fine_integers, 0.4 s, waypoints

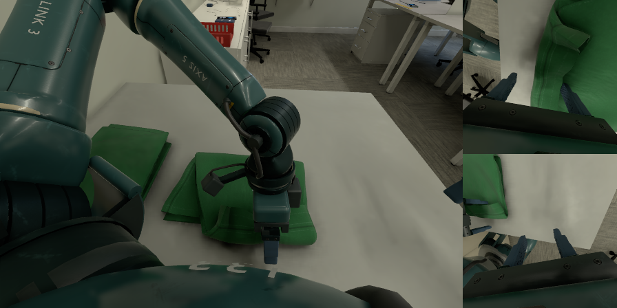R 415 -133 942, -18 19 -96, 68 -69 -26, 54. L 269 84 817, -10 -19 -98, 86 48 -18, 89. Base. Head 35 45. Camera 96 46 1175, 58 41 -71, 57 -82 0
41461,-13252,94247,-26733,-10987,1423,5384,26861,8431,81743,15567,26949,-3318,8905,0,0,0,6095,7848

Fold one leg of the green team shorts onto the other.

41422,-13200,94286,-26785,-10873,1414,5384,25844,7857,81995,15593,27098,-4209,8222,-12,30,0,6088,7847
